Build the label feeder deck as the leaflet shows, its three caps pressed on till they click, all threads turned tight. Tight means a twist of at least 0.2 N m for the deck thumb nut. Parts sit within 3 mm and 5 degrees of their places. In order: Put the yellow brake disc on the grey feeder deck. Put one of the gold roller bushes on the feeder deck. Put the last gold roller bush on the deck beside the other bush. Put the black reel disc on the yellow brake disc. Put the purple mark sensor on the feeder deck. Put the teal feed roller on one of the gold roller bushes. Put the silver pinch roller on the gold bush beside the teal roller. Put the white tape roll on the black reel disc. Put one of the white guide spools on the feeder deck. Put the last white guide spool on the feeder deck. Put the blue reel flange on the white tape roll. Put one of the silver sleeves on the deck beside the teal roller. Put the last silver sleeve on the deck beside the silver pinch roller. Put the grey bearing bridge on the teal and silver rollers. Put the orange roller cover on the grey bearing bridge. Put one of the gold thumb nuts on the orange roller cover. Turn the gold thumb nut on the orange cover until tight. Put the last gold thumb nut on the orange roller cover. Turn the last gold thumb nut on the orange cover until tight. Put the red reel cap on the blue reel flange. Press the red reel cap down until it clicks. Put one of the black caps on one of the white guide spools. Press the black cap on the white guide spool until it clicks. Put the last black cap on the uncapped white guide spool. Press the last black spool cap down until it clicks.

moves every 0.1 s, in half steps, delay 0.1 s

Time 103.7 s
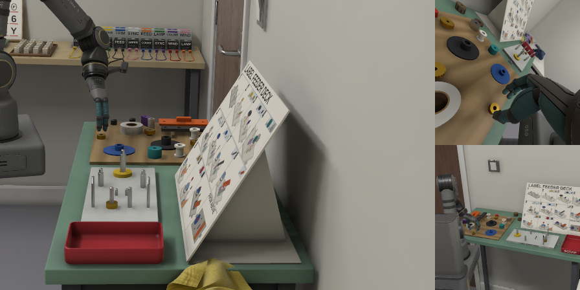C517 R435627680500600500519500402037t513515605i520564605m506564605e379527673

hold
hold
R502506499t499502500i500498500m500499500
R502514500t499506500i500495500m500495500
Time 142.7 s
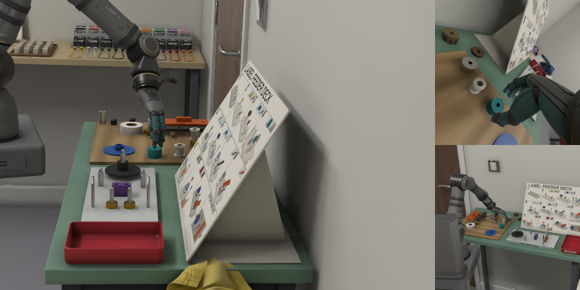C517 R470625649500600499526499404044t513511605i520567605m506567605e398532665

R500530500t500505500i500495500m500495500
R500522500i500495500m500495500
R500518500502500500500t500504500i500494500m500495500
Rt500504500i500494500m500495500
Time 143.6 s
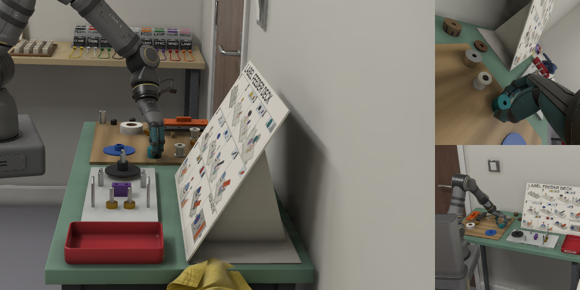C517 R470631649500600500526500403028t513517605i520557606m506557605e401534665

Rt501508498i500497499
R502496500t501508498i500496499m499496499
R502476500i500495499
R500454498
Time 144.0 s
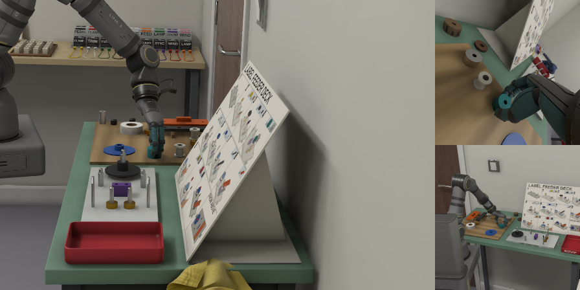C517 R470631649500600500526500403026t513519604i520557605m506558605e401534665

R499430487t501508499i499495499
R496422472
R491430442t501509499
R484446412
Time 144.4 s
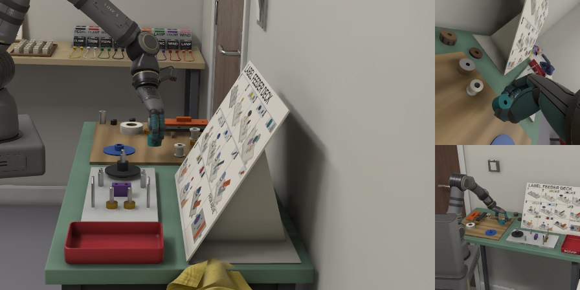C517 R470621648500600500526500404026t513519604i520557605m505558605e395531665

R480464386t501510498
R477476371m500496499
R476482365i499495499
R477484363
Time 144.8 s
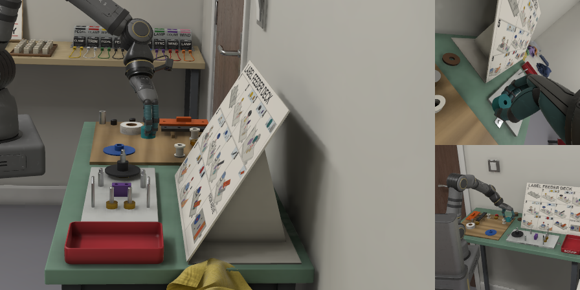C517 R468614634500600501526501404026t513520605i520557605m505558605e389529662

R477484363
R477486363t501510498i499494499m500495498
R477486363498500500500
R477486363
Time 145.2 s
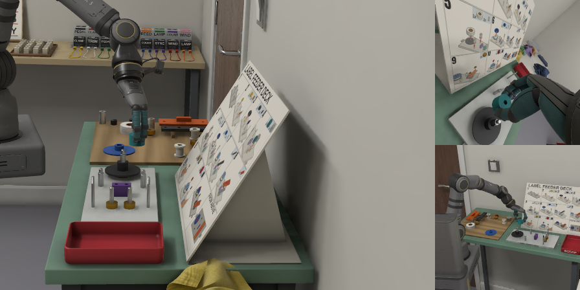C517 R463611608500600501526501404025t513520605i520557605m505558605e389529658

R476486365
R476488367
R478494376
R480504386e517522444
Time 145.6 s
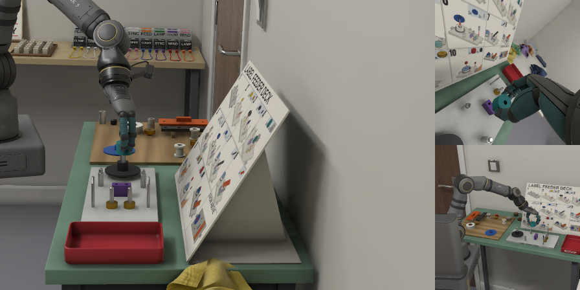C517 R460609588500600500526500404025t513520605i520557606m505558605e392531652

R485522414
R489538442
R497548470
R499548487
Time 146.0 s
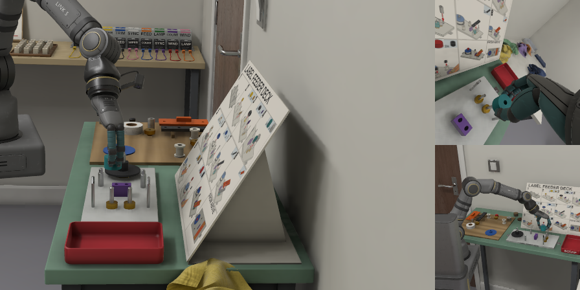C517 R457611570500600500526500403025t513520605i520557606m505558605e395535644

R500534498
hold
hold
R501500502
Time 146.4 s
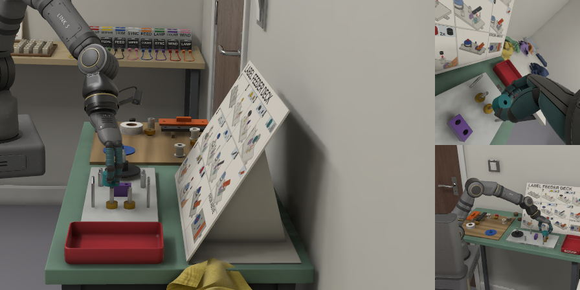C517 R456618567500600500526500404025t513520605i520557606m505558605e397537642

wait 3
R502502500t500511498
R504504499
R504508499
R502510500
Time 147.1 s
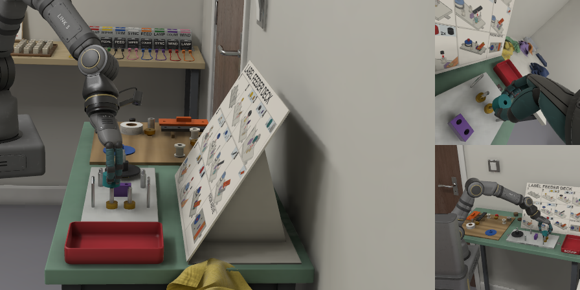C517 R456618567500600500526500403025t513520605i520557606m505558605e397537642

R502514500
R500516502
R500524500
R500530500
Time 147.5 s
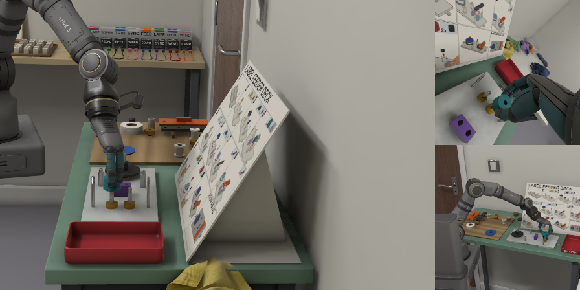C517 R457621567500600500526500404025t512520605i520557606m505558605e398537641

R502534500
R502532500
R500522502
hold
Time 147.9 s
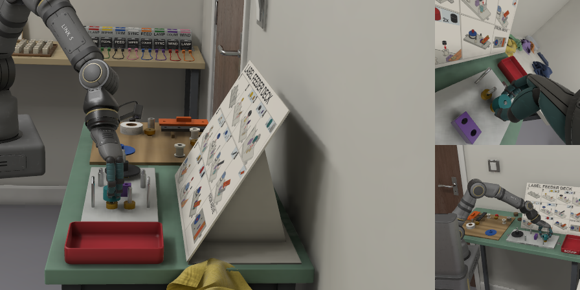C517 R457625567500600500526500403025t512520605i520557606m505558605e401539641

hold
R502500500
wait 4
Rt501505499i500497499m500498499
Rt501500500i500499500m500499500
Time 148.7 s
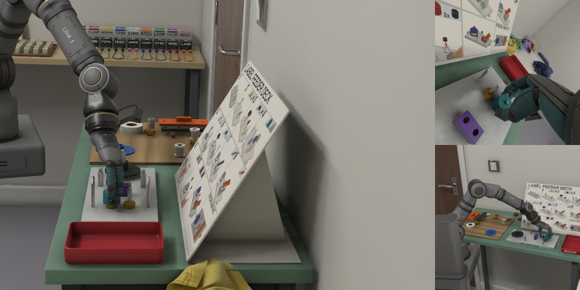C517 R457627567500600500526500403025t512520605i520557606m505558605e401539640

Rt500499500i500501500m500501500
Rt500499500i500502500m500502500
Rt500498500i500503500m500503500
Rt500497500i500503500m500503500
Rt500493500i500509500m500508500
Rt500492500i500510500m500509500
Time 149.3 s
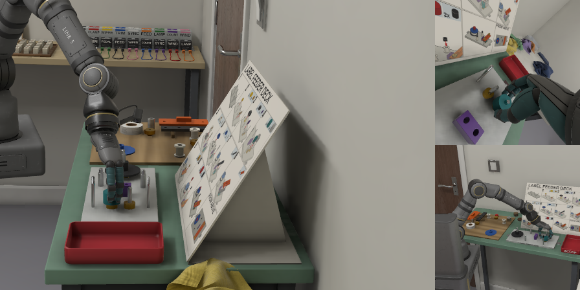C517 R457627567500600500526500403031t512517605i520560606m505561605e401539640

hold
hold
hold
hold
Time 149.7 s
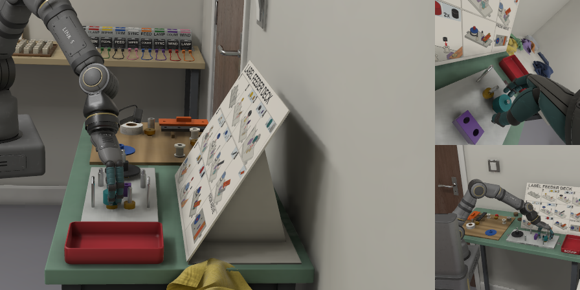C517 R457627567500600500526500403048t512509605i520570606m505570605e401539640

R500486500
R500464500
R501440502
R501420504
R509420523
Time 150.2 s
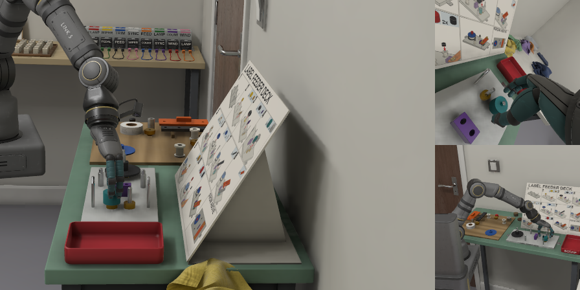C517 R457623567500600500526500403049t512509605i520570606m505570605e399538641

R520436554500498500500
R534464590500494500500
R543488613500492502500
R547504624500492500500
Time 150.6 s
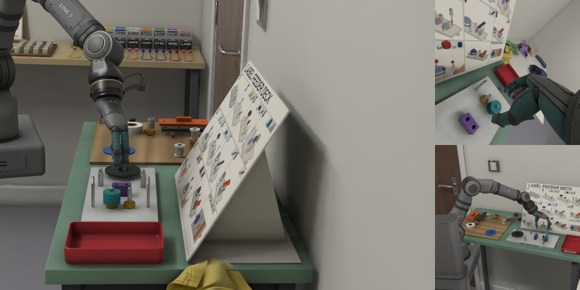C517 R459612574500600500527500404049t512509605i520570606m505570605e395534647

R550512629502494500500
R549514631502494500500
R549516633502492500500
R549514633500492500500
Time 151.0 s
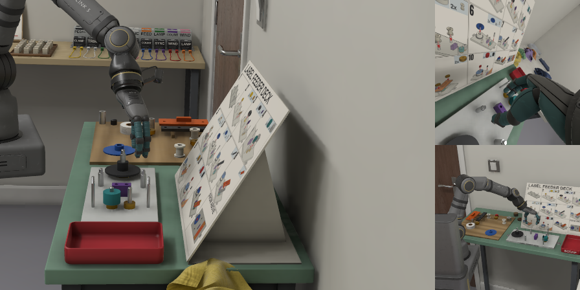C517 R467613595500600500531500405049t512509605i520570606m505570605e394532654

R549516631500492500500
R552516629500492500500
R556516628500492500500e527510517
R561516625500492500500
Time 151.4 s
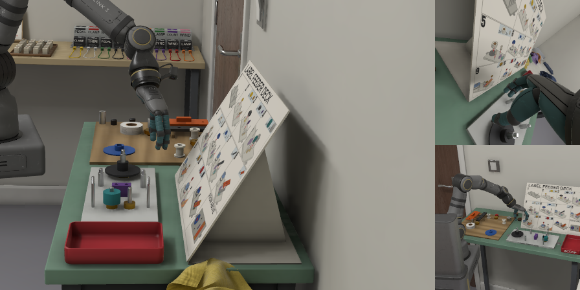C517 R475615618500600500536500407049t512509605i520570606m505570605e396532659

R570516621502492500500
R579518611502492500500
R588520599502492500500
R580526579500494500500
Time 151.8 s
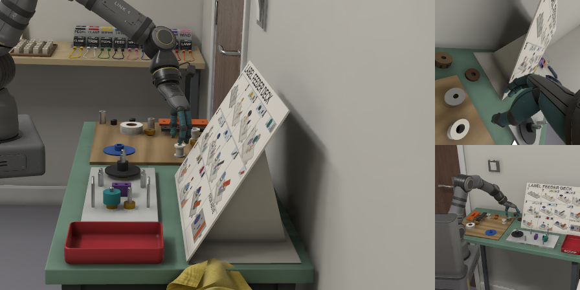C517 R486618638500600500540500408049t512509605i520570606m505570605e403535662

R561534556
R538532532
R517520514
hold
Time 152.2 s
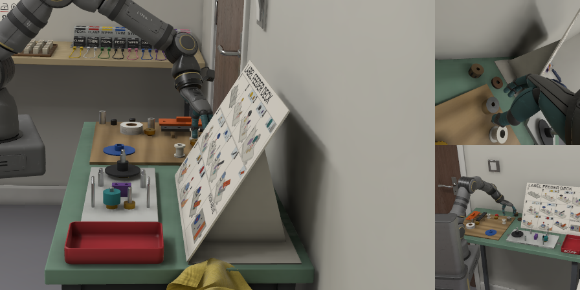C517 R497622649499600500542500409049t512509605i520570606m505570605e413542665

hold
hold
R500512498500498500500t500503500i500498500m500497500
R500524498t500506500i500496500m500495500
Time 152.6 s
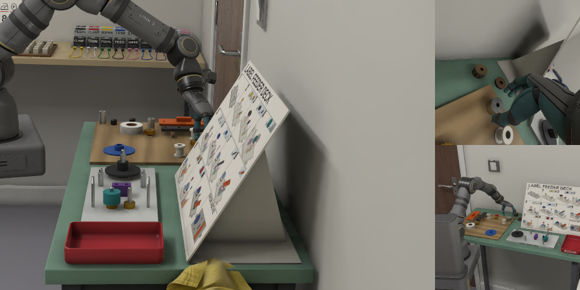C517 R498624650500600500542500409049t512509605i520570606m505570605e414543665

R500532498i500496500
R500530500i500495500m500495500
R500524500t500504500i500495500m500495500
R500516500t500505500i500494500m500495500
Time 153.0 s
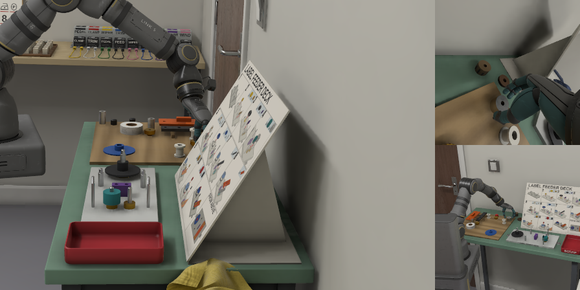C517 R498628650500600500543500410039t512514605i520566606m505565605e416544666

Ri500494500m500495500
R500504500t500505500i500494500m500495500
Rt500505500i500494500m500495500
Rt500502500i500498500m501500500
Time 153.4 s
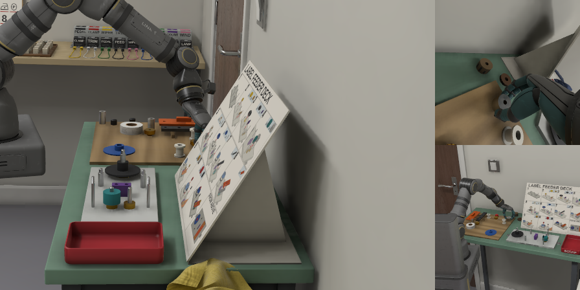C517 R498631650500600500543500410028t512519605i520558606m505559605e416545666

Rt501506498i500497499m500499499
Rt501510497i499495498m500497498
Rt501512497i499494498m500495498
R500496498
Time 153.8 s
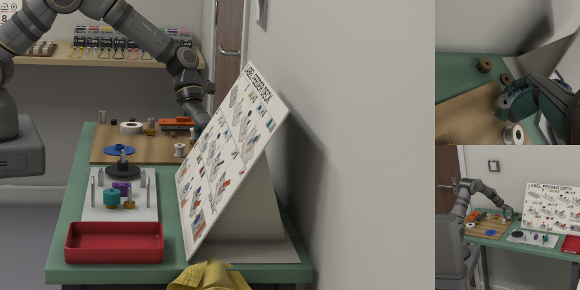C517 R498631650500600500543500410026t512520604i520558605m505558605e416545666

R500476498
R499452498
R489430487
R473422473
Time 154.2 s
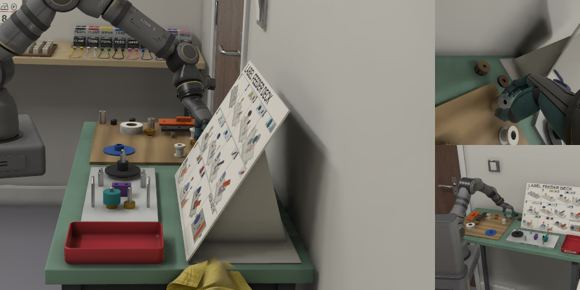C517 R498626650500600500543500410025t512520604i520557605m505558605e415544666

R451436447
R430454424
R421472401
R424480387
